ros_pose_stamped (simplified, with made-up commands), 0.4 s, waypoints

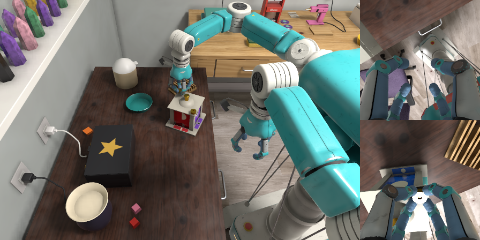R 418 -464 125, 0 0 -100, -100 3 0, 17, tips 0 -15 122, 15 0 123, 0 15 122, -15 0 123. L 358 -42 262, 0 1 -100, 0 -100 -1, 49, tips 0 32 123, 31 0 123, 0 -31 123, -31 0 123. Camera 650 272 775, -20 -65 -73, -96 29 1
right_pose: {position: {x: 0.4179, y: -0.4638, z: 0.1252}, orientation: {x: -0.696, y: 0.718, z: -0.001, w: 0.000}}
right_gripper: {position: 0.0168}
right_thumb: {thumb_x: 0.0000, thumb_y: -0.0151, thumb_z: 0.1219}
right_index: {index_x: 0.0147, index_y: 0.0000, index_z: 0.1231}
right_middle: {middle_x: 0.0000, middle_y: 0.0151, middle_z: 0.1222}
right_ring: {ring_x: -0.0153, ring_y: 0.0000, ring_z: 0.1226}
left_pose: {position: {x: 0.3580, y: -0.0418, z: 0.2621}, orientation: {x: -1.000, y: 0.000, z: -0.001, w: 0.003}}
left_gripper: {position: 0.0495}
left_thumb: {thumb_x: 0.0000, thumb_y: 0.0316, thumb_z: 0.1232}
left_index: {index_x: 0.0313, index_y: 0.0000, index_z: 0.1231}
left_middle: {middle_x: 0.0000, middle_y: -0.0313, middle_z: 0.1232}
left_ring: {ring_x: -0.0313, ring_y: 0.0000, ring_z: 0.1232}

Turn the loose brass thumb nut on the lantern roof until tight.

right_pose: {position: {x: 0.4179, y: -0.4634, z: 0.1261}, orientation: {x: -0.316, y: 0.949, z: -0.004, w: 0.000}}
right_gripper: {position: 0.0021}
right_thumb: {thumb_x: 0.0000, thumb_y: -0.0037, thumb_z: 0.1153}
right_index: {index_x: -0.0052, index_y: 0.0000, index_z: 0.1110}
right_middle: {middle_x: 0.0000, middle_y: -0.0033, middle_z: 0.1114}
right_ring: {ring_x: 0.0034, ring_y: 0.0000, ring_z: 0.1126}
left_pose: {position: {x: 0.3584, y: -0.0411, z: 0.2616}, orientation: {x: -1.000, y: 0.000, z: 0.000, w: 0.000}}
left_gripper: {position: 0.0497}
left_thumb: {thumb_x: 0.0000, thumb_y: 0.0312, thumb_z: 0.1228}
left_index: {index_x: 0.0315, index_y: 0.0000, index_z: 0.1233}
left_middle: {middle_x: 0.0000, middle_y: -0.0315, middle_z: 0.1233}
left_ring: {ring_x: -0.0315, ring_y: 0.0000, ring_z: 0.1233}
